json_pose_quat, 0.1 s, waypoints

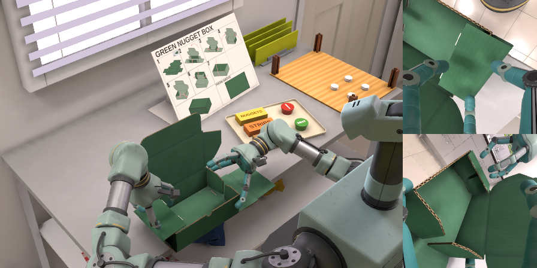R 526 -61 93, 7 95 -29, 88 8 48, 142, tips 0 -91 141, 73 42 145, -86 50 135. L 535 155 112, -2 -28 -96, -83 54 -14, 70, tips 0 43 147, 37 -21 147, -37 -21 147. Base. Camera -269 710 1164, 58 -52 -63, -66 -75 0
{"right": {"position": [0.526, -0.061, 0.093], "rotation": [0.278, -0.429, -0.680, -0.526], "gripper": 0.142, "thumb": [0.000, -0.091, 0.141], "index": [0.073, 0.042, 0.145], "middle": [-0.086, 0.050, 0.135]}, "left": {"position": [0.535, 0.155, 0.112], "rotation": [0.073, 0.466, -0.873, 0.121], "gripper": 0.070, "thumb": [0.000, 0.043, 0.147], "index": [0.037, -0.021, 0.147], "middle": [-0.037, -0.021, 0.147]}, "base": [0.000, 0.000, 0.000]}

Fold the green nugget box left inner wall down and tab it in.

{"right": {"position": [0.526, -0.060, 0.093], "rotation": [0.277, -0.430, -0.681, -0.524], "thumb": [0.000, -0.088, 0.143], "index": [0.070, 0.041, 0.146], "middle": [-0.082, 0.047, 0.138]}, "left": {"position": [0.535, 0.158, 0.112], "rotation": [0.084, 0.465, -0.871, 0.138]}}
